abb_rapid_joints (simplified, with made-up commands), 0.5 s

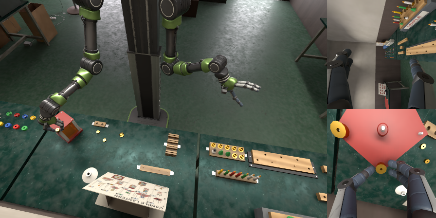R joints 21 14 74 -29 -61 -131, 544 -450 185, -2 1 -100, -46 89 2, 29, tips 0 -24 145, 12 22 147, -12 23 146. L joints 60 -5 132 0 -85 0, 339 664 512, 49 86 -14, -8 -12 -99, 126, tips 0 75 145, 12 -74 147, -12 -74 147. Torso joints 832. Base. Camera 966 296 1176, -58 -7 -81, -16 99 3
T_ROB_R: MoveAbsJ [21.3,13.8,74.4,-28.8,-60.8,-130.7], v10, fine, tool0;
T_ROB_R: g_MoveTo 29.1;
T_ROB_R: Set_thumb [0.0,-23.8,145.4];
T_ROB_R: Set_index [11.5,22.2,146.7];
T_ROB_R: Set_middle [-11.5,22.6,146.3];
T_ROB_L: MoveAbsJ [59.6,-4.9,132.1,-0.5,-85.3,0.3], v10, fine, tool0;
T_ROB_L: g_MoveTo 126.1;
T_ROB_L: Set_thumb [0.0,75.2,145.4];
T_ROB_L: Set_index [11.5,-74.1,146.5];
T_ROB_L: Set_middle [-11.5,-74.1,146.5];
Set_torso [832.1];
Set_base [0.0,0.0,0.0];

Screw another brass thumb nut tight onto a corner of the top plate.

T_ROB_R: MoveAbsJ [23.4,11.3,77.7,-18.4,-52.4,-150.6], v100, fine, tool0;
T_ROB_R: g_MoveTo 29.3;
T_ROB_R: Set_index [11.5,21.5,146.7];
T_ROB_R: Set_middle [-11.5,22.7,146.2];
